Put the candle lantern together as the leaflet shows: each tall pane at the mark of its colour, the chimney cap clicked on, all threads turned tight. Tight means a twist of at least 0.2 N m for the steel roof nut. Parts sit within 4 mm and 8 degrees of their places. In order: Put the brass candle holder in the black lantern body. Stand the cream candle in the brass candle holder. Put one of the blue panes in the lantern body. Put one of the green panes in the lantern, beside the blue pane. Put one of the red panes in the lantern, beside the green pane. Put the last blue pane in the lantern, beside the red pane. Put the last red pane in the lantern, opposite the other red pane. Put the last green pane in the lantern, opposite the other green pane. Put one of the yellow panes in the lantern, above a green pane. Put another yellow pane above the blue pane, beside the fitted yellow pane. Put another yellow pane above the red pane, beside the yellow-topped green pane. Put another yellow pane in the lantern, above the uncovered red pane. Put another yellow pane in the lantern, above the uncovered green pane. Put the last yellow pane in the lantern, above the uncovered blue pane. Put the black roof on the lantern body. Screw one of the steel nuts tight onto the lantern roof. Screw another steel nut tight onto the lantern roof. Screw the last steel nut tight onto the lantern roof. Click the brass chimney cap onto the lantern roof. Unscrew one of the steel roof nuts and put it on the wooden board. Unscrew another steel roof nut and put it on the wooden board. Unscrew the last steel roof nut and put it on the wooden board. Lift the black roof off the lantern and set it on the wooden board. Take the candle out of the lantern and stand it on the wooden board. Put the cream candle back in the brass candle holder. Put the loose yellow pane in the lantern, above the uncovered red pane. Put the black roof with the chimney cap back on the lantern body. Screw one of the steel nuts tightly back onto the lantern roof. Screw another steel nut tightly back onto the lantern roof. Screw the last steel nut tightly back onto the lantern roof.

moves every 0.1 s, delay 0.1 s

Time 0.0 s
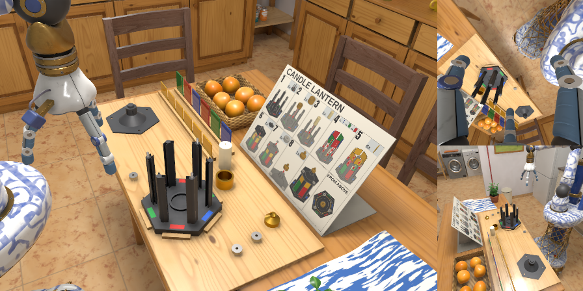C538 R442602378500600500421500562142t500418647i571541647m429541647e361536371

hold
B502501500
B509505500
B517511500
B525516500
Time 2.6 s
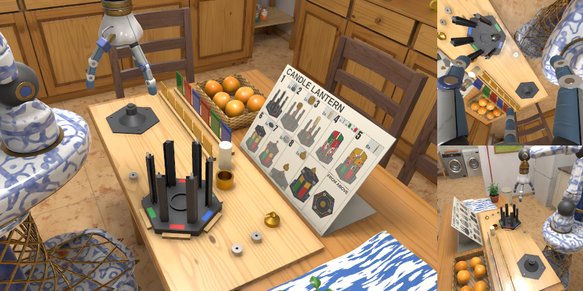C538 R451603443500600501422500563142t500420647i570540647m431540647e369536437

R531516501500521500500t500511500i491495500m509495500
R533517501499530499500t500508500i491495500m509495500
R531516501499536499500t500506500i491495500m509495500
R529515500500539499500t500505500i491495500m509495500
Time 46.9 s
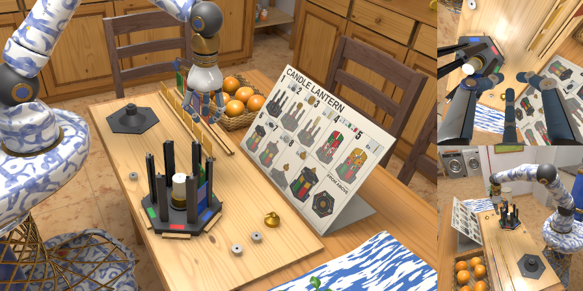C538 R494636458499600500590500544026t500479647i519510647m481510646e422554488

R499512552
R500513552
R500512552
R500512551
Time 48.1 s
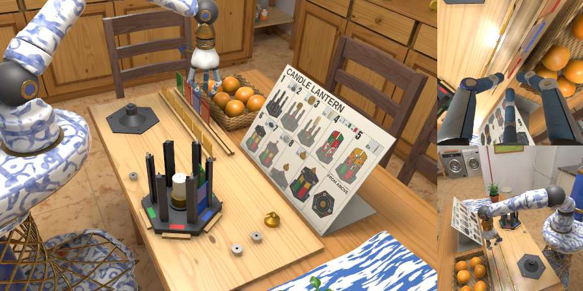C538 R492654522500600499589501545026t500479647i519510647m482511646e415569514

hold
hold
hold
hold
R500505501t500505500i495497500m504498500
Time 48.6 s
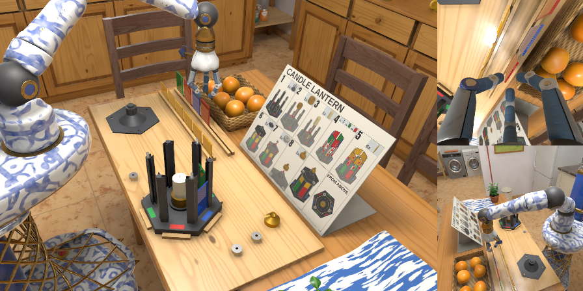C538 R492656523500600500589500545026t500479647i519510647m482511646e415570515

R501511501
R502519502t500505500i494497499m504498500
R502524501t500505500i494497499m504498500
R501521500t500505500i495497500m504498500
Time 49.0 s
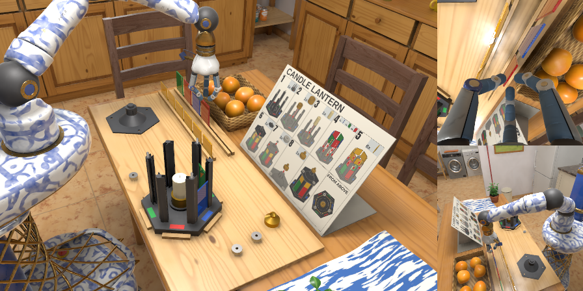C538 R492661524500600500589500545017t500484647i514508647m485509647e417572516

R501513500t500505500i496498500m504497500
R500506500t500505500i496498500m504497500
Rt500500499i500500499m504497500
Rt500499500i501500500m505497500
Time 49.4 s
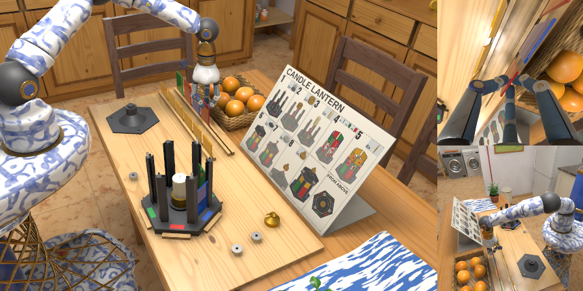C538 R493667524500600500589501545008t500489647i509506647m489507647e418575516

Rm505497499
Rt500502500i499499500m502499499
R500500500t500512493i486492491m514492490
Rt500523486i474485480m525485479
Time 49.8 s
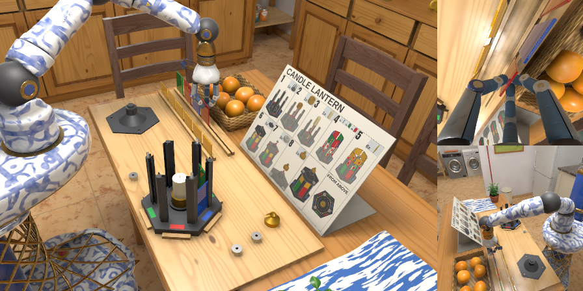C538 R493667524500600500589500545006t500487647i510506647m493505647e418575516

Rt500528480i469481470m531480469
R500498500i470482472m530481471
R500493500t500526482
R500485500
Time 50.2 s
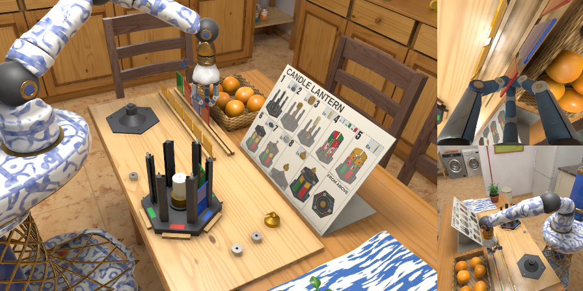C538 R493667524500600500589500545000t500490645i506504644m496504645e418575516

R500472501e493490497
R500461500500499500500e492487495
R499454497500497501500e493483490
R499451492500494501500e495481487
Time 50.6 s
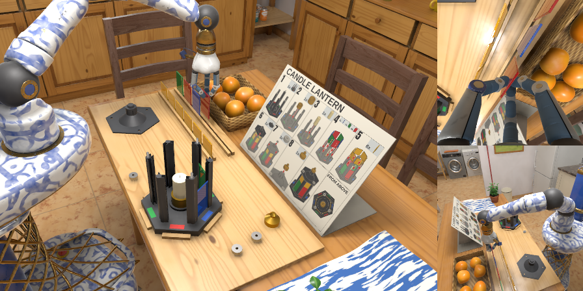C538 R493656524500600500589500546000t500491645i505504644m496504645e416570515

R498457481500490502500
R496466471500486503500
R496476464501485503500
R495483461501485503500
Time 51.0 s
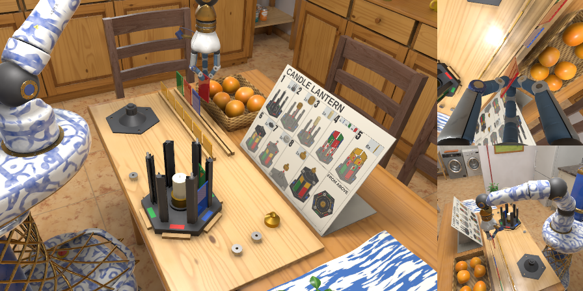C538 R492637516498600500581502558000t500491645i505504644m496504645e414561507

R495485460500484503500
R494485459500484503500e501488482
R494486460501485503500
R495486460501485503500
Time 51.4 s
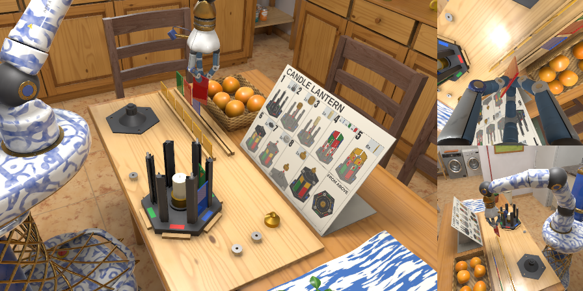C538 R490630498494600500565503576000t500491645i505504644m496504645e414554498

R495486460501484503500
R494486460501484503500
R495485460501485503500
R495485460501485503500
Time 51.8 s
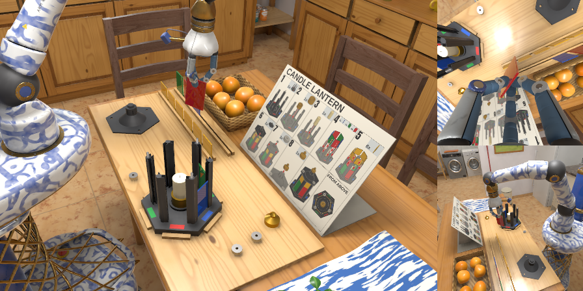C538 R488624480490600501544504590000t500491645i505504644m496504645e414549488

R495486460501485503500e504496484
R495486460501485503500e505497485
R495488458502485503500e506498483
R494490455502486502500e506499482
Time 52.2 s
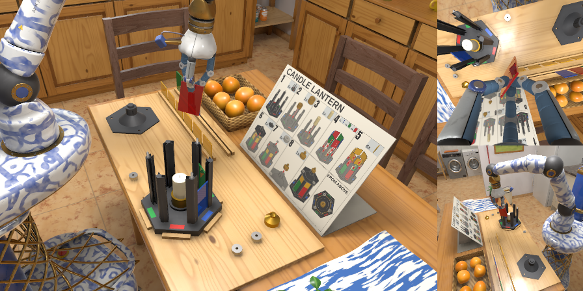C538 R486617462486599500522503597000t500491645i505504644m496504645e416547480

R494498457501489502500
R495507464501492501500
R497513478
R498514491
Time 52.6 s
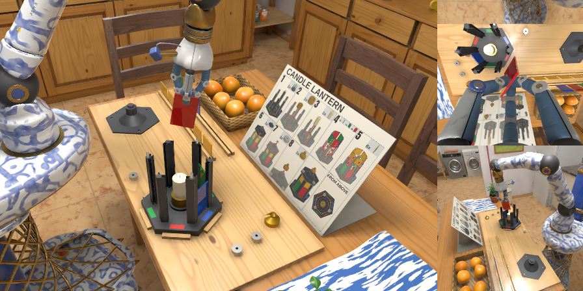C538 R484617444484599500505500600000t500491645i505504644m496504645e419547473

R499508498499500500500
R500502500
hold
hold
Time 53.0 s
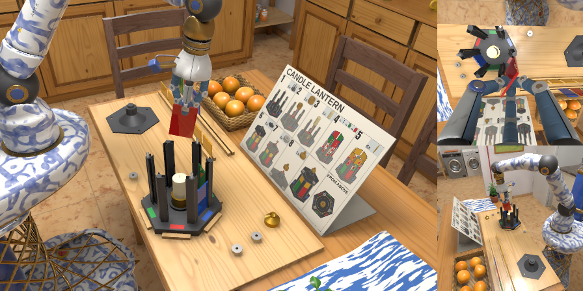C538 R483620441484599500504501600000t500491645i505504644m496504645e420547473

hold
R500501500
R501503500
R502505500
R501505500
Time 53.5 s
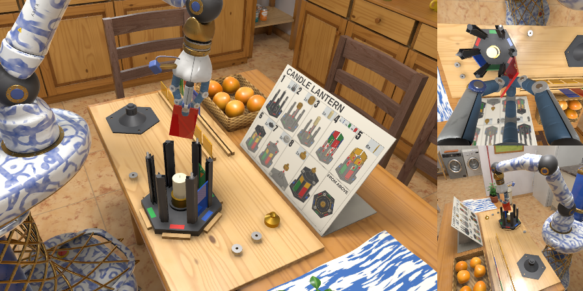C538 R484621441484599500504501600000t500491645i505504644m496504645e420548473

R500505500
R500505500
R500505500
R501505500
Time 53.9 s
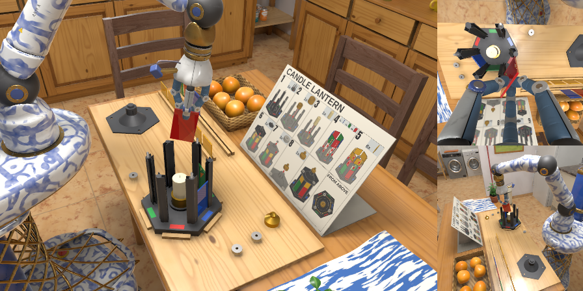C538 R484624441484599500504501600000t500491645i505504644m496504645e421548473

R502505500
R502505500
R501505500
R499504500
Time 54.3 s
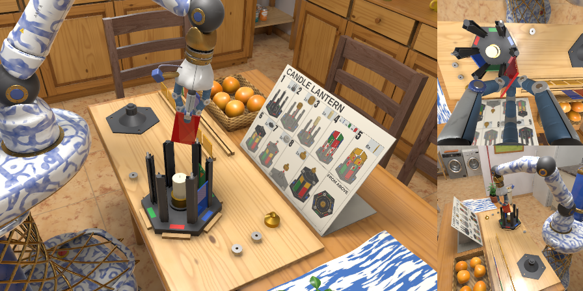C538 R485626441484599500504501600000t500491645i505504644m496504645e422549473

R499503500
hold
hold
R500499500
hold
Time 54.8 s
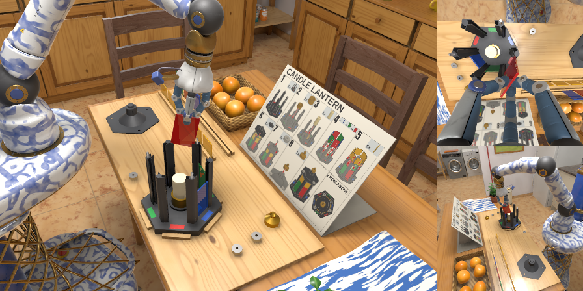C538 R484627441484599500504501600000t500491645i505504644m496504645e422549473

hold
R496501500500500495500
R491504500500501489500
R488507500500502488500
R490511501499501490500
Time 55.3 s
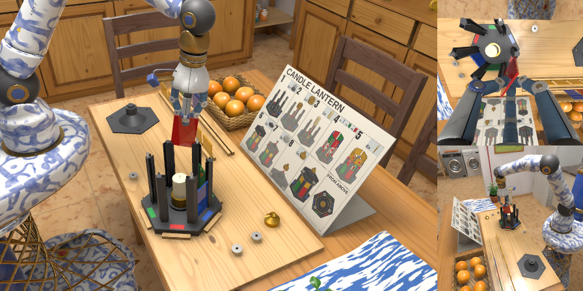C538 R483629441492600500505500600000t500491645i505504644m496504645e417545473

R495518501499501494500e491495502
R498526500e506504506
R500538499e516510506
R500547499e522513505
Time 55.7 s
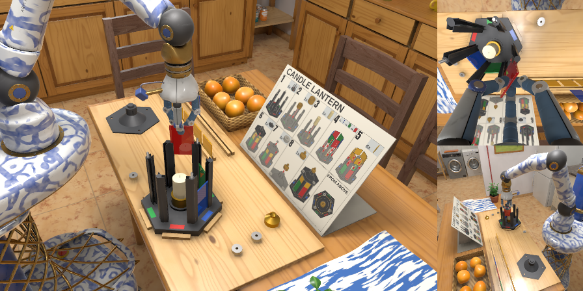C538 R481637441501600500507500600000t500491645i505504644m496504645e412543473

R499547500e523514504
R498543500t500520488i477486481m523485480e521514503
R498532500t500507497i491495495m509494495
R498520500t500499500i501500500m500501500
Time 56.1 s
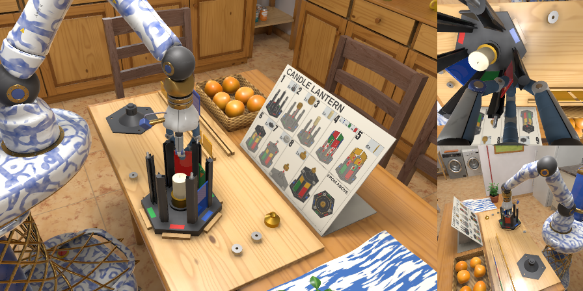C538 R481657441501600500507500600000t500491645i505504644m495504645e422549475

R498509500t500499500i501501500m499501500
R499502500t500498499i502500499m499500499
Rt500498499i502500499m499500499
Rm499500499
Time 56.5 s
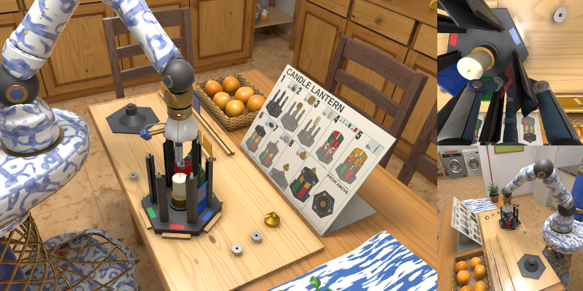C538 R481663441501600500507500600005t500488646i507506645m493506646e425551475

R500498500t500498500i502500500m498500499
R500493500t500493501i508504501m490504500
R500485500i510504502m488505501
R500472500i508504502
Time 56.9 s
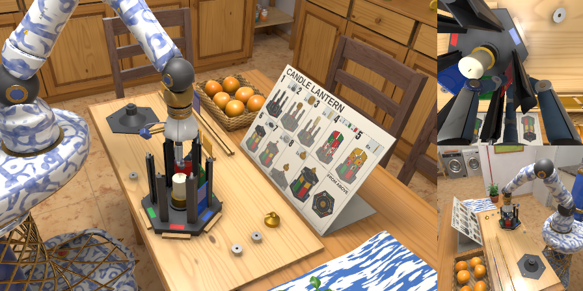C538 R481661441501600500507500600011t500485646i510507645m490507645e424551475

R501461501i504502501m496502501
R501454502t500499500m499500501
R501452506e477487499
R502462520500502500500e480491505
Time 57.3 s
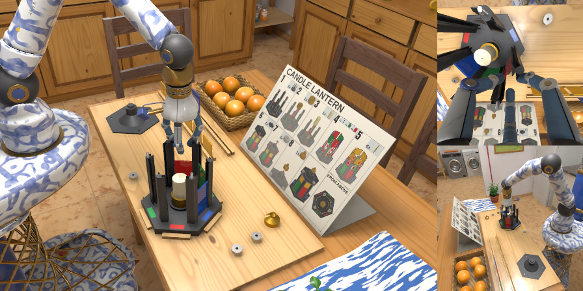C538 R481645442502600500507500600026t500480646i518511646m481511646e416545473

R503476537500506500500
R503492547500510501500
R503505549500514501500
R503510550501517500500
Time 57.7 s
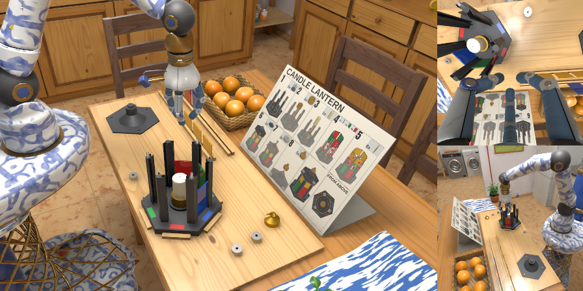C538 R481634456502600500516500599026t500479646i518511646m481511646e408542477

R502510550501517500500
R502510549501517500500
R503510549501518500500e499511528
R503510549501518500500
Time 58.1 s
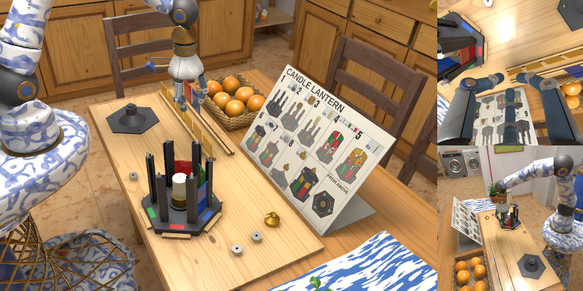C538 R481639478501600500541500591026t500479646i518511646m481511646e407545487

R502510549500518500500
R502509549500518500500
R503509549501518500500
R503510549501518500500
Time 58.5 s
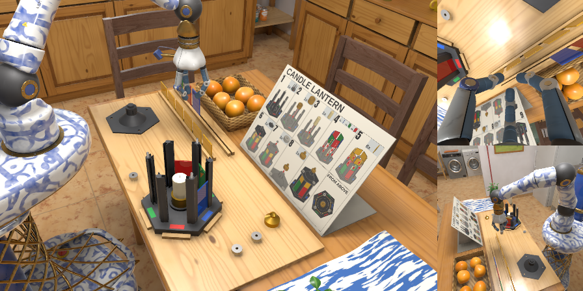C538 R482643500500600499564501576026t500479646i518511646m481511646e406551500

R503510549501517499500
R503510550501516499500e500522526
R503511549501515500500
R503513545501512500500
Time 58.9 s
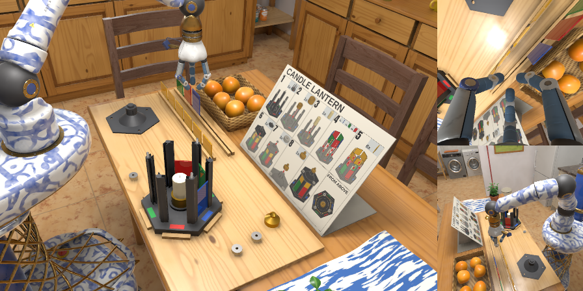C538 R482647522500600499582500557026t500479646i518511646m481511646e406560511

R502514538501508499500
R501515525
R501513512501501500500
R501507504
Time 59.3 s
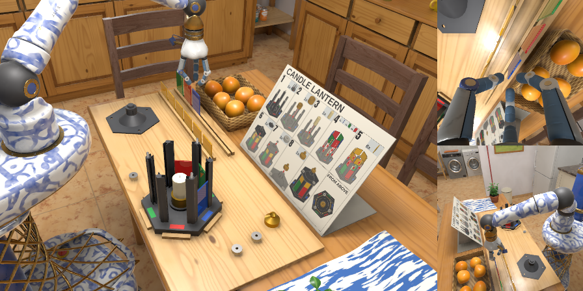C538 R482654539500600499589500546026t500479646i518511646m481511646e408569518

hold
R500500499
hold
hold
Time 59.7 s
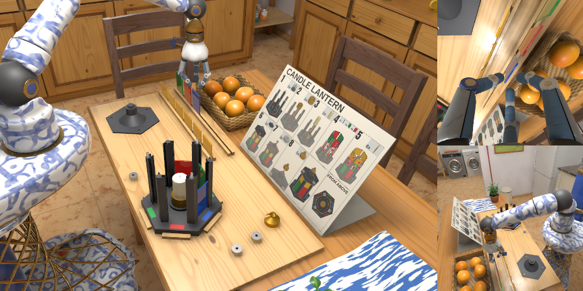C538 R483656540500600500589500545026t500479646i518511646m481511646e409570519

hold
R501505500t500504500i496498500m504498500
R502511501
R502519501t500504500m504498500
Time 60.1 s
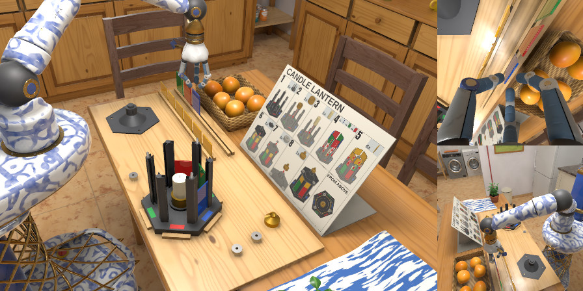C538 R483657540500600500589500546023t500481646i517510646m483510647e409571519

R502524501t500504500i496497500m504497500
R501521501t500504500m504497500e503511506
R501514500t500504500i496497500m504497500e501508505
R500507499t500504500i496498500m505498500
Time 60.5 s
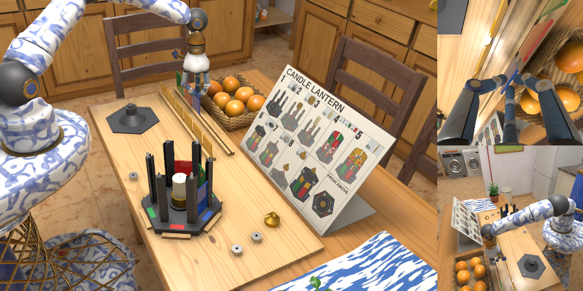C538 R484666541500600500589500546013t500486646i512507646m487507647e411575521

Rt500504500i496498500m505498500
Rt500499500i496498500m505497500
Ri500499500m505496500
Rt500501499i499499499m504497499
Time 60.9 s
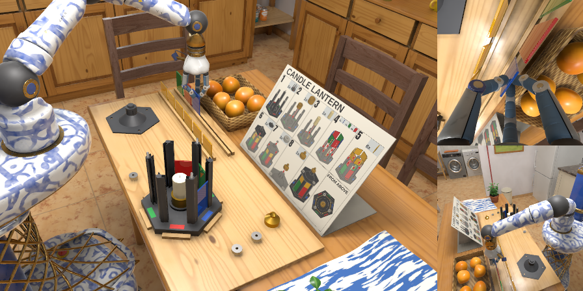C538 R484667540500600500589500546006t500487647i509506647m492506647e411576522

Rt500513494i487492491m513492490
Rt500523487i474485480m525485478
Rt500529481i467481470m531481468
R500498500i469482471m530481470
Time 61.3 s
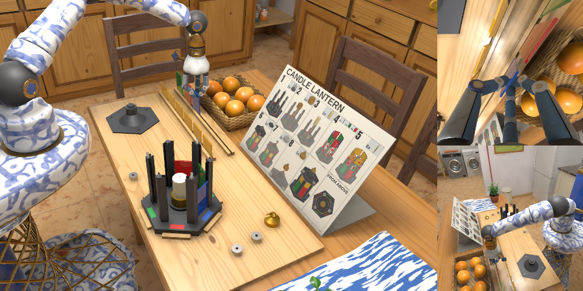C538 R484667541500600500589500546000t500490646i506504645m495504646e411576522

R500492500
R500484500
R500472501
R500460500500502500500
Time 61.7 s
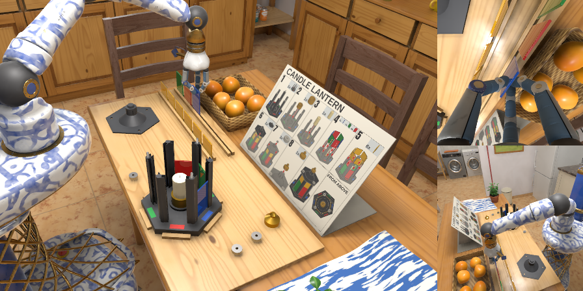C538 R484662541500600500589500545000t500490645i505504645m496504645e411574521

R499453497500509500500
R498451492499517500500e491486493
R496459481499527501500e490488495
R495470472498535501500
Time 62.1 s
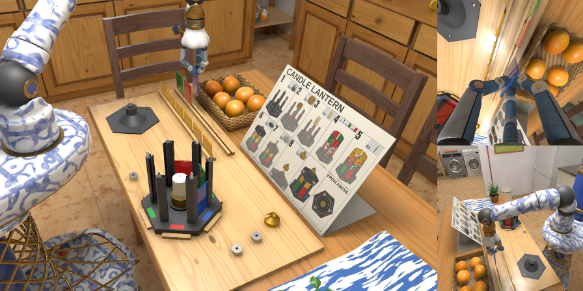C538 R483642538500600500596500528000t500490645i505504645m496504645e407567517

R495480468498539500500
R494488469498539500500
R494491469498539500500
R494491469498539500500e494499502
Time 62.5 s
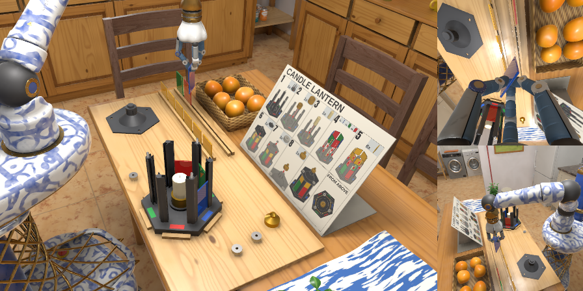C538 R481634524499600498595500470000t500490645i505504645m496504645e403562515

R494491469497538500500e494502504
R494491469497538499500e496502503
R495491470497539499500e497502503
R494491470497539499500e499503504
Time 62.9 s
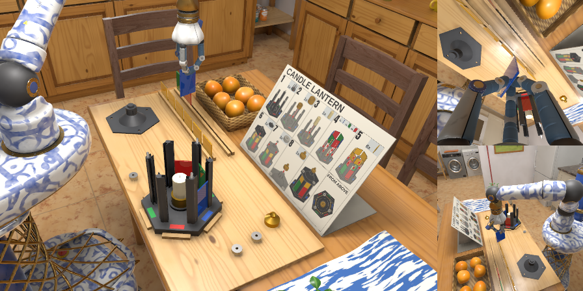C538 R479630510498600496562498421000t500490645i505504645m496504645e400562515

R494491469497538499500e500504504
R494491469497538499500e501505504
R495491469497538498500e503507505
R494491470496538498500
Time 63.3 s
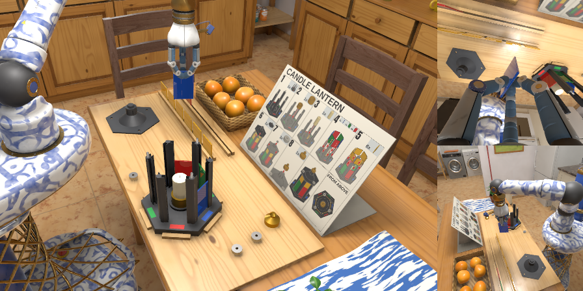C538 R477627496497600494507494400000t500490645i505504645m496504645e400563517

R494491470496538498500
R495491469496539498500
R494491469497539498500
R494491470497538497500e512511504
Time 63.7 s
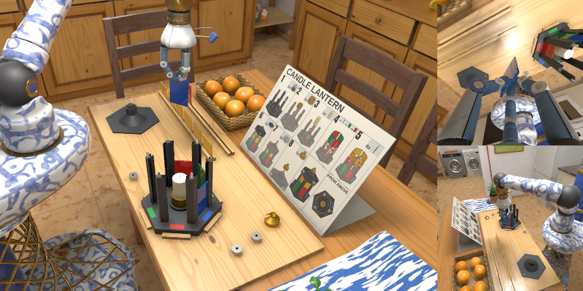C538 R474623482495600491449490414000t500490645i505504645m496504645e402566518

R494491469496538497500e515514504
R495492469496538497500
R495491469496538497500
R494491470496538497500
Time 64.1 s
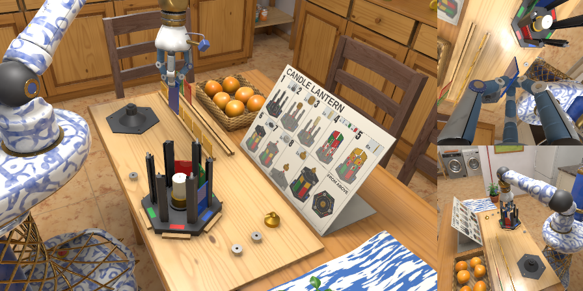C538 R472619468495599490410491458000t500490645i505504645m496504645e408571519

R494492470495538497500
R494493468495538496500e523514495
R493494463496538496500e526513491
R492496459496536496500e527510486
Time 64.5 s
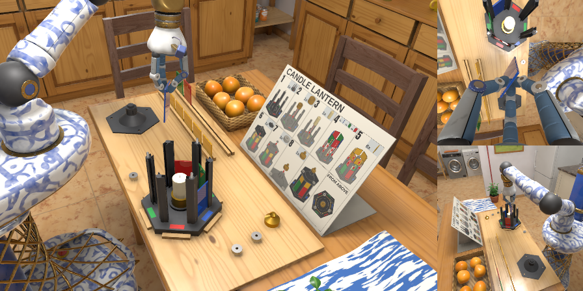C538 R470615454494599487401496516000t500490645i505504645m496504645e417576518

R492502459496529497500
R493508463497520498500
R495512476498510499500
R498514489499504499500
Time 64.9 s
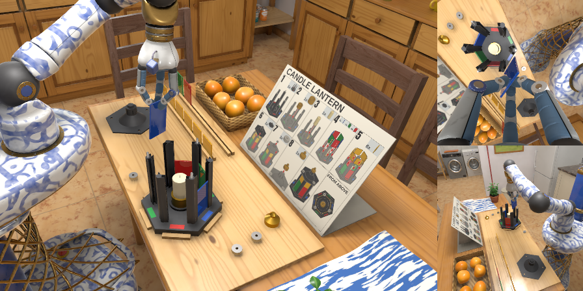C538 R467617437492599486415501553000t500490645i505504645m496504645e428579511

R499509498
hold
hold
hold
hold
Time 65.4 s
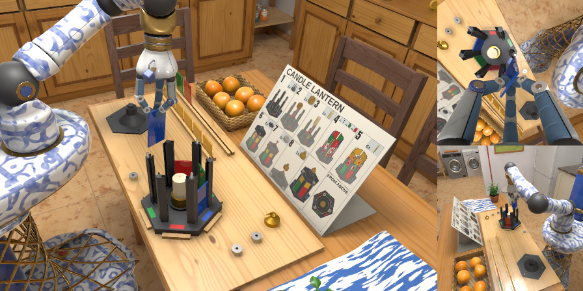C538 R467621436493599486416502554000t500490645i505504645m496504645e430580511

R500501500
R500503501
R500505501
R500505501
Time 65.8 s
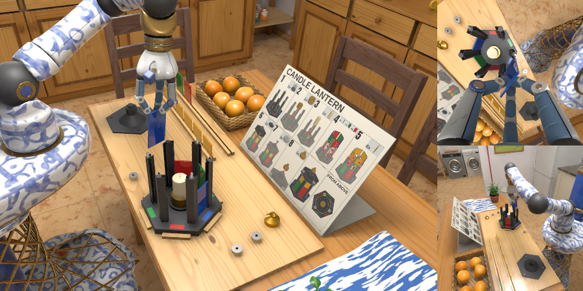C538 R467622436493599485416502554000t500490645i505504645m496504645e430581511

R500505501
R500505501
R500505500
R500505500
